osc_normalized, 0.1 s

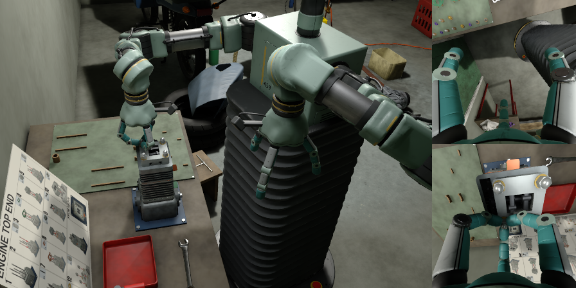R 492 -85 230, 0 0 -100, 81 58 0, 9, tips 0 -12 132, 11 6 132, -10 6 131. L 339 302 386, 0 0 -100, 0 -100 0, 142, tips 0 82 147, 71 -41 147, -71 -41 147. Base. Camera 790 778 971, -41 -66 -63, -86 51 3

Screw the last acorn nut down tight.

[0.000, 0.001, 0.007, -0.001, 0.001, 0.093, 0.86, 0.000, -0.013, 0.006, 0.013, 0.006, 0.000, -0.013, 0.006, 0.000, 0.000, 0.000, 0.000, 0.000, 0.000, 0.000, -1.00, 0.000, 0.000, 0.000, 0.000, 0.000, 0.000, 0.000, 0.000, 0.000, 0.000, 0.000, 0.000]
